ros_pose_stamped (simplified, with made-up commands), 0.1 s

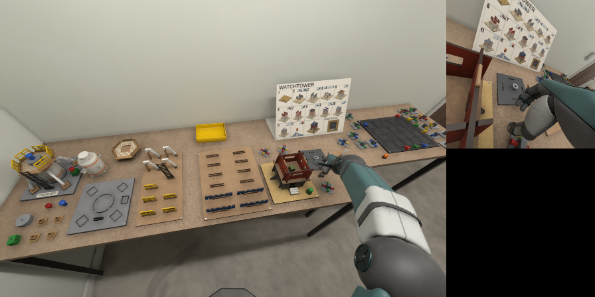R 379 679 64, -6 4 -100, 53 85 0, 34, tips 15 22 124, 24 72 125, 6 72 125. Base. Head 91 50. Camera -60 250 732, -1 64 -77, 100 1 0
pose: {position: {x: 0.3792, y: 0.6786, z: 0.0643}, orientation: {x: -0.274, y: -0.961, z: -0.009, w: 0.034}}
gripper: {position: 0.0344}
thumb: {thumb_x: 0.0148, thumb_y: 0.0223, thumb_z: 0.1239}
index: {index_x: 0.0237, index_y: 0.0720, index_z: 0.1251}
middle: {middle_x: 0.0063, middle_y: 0.0715, middle_z: 0.1254}
base: {forward: 0.0000, left: 0.0000, turn_left: 0.000}
head: {pan: 1.580, tilt: 0.874}

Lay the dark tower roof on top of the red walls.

pose: {position: {x: 0.3785, y: 0.6791, z: 0.0642}, orientation: {x: -0.274, y: -0.961, z: -0.008, w: 0.033}}
thumb: {thumb_x: 0.0149, thumb_y: 0.0221, thumb_z: 0.1240}
index: {index_x: 0.0237, index_y: 0.0720, index_z: 0.1250}
middle: {middle_x: 0.0062, middle_y: 0.0715, middle_z: 0.1249}
base: {forward: 0.0604, left: 0.0021, turn_left: 0.077}
head: {pan: 1.579, tilt: 0.874}
